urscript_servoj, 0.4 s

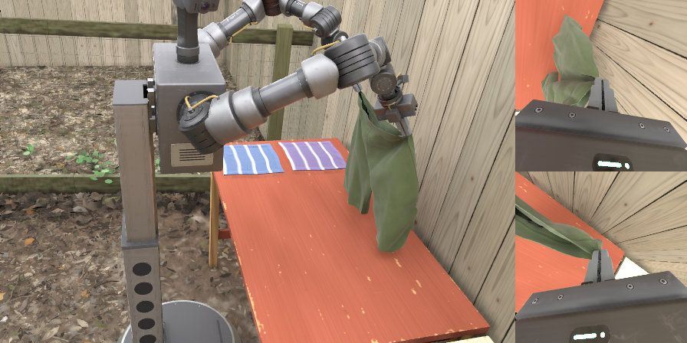R joints 125 19 -120 90 -60 0 -69, 685 -172 518, 58 1 -82, 63 -64 44, 3. L joints 125 20 -119 91 -61 -1 86, 683 183 518, 58 1 -82, 79 26 56, 2. Torso joints 907. Base. Camera -55 -1252 1085, 22 82 -52, 97 -22 7
servoj([2.1865, 0.3274, -2.0893, 1.5760, -1.0431, 0.0000, -1.2046]) # right
rq_move(249) # right
servoj([2.1830, 0.3488, -2.0773, 1.5920, -1.0697, -0.0163, 1.5082]) # left
rq_move(251) # left
set_torso([0.907])
set_base([0.000, 0.000, 0.0000])

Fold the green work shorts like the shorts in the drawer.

servoj([2.1056, 0.2817, -2.1518, 1.3867, -0.8666, -0.1600, -1.3134]) # right
servoj([2.0948, 0.3185, -2.1170, 1.4120, -0.8991, -0.1968, 1.3777]) # left
rq_move(255) # left
set_torso([0.908])
set_base([0.000, 0.000, 0.0001])
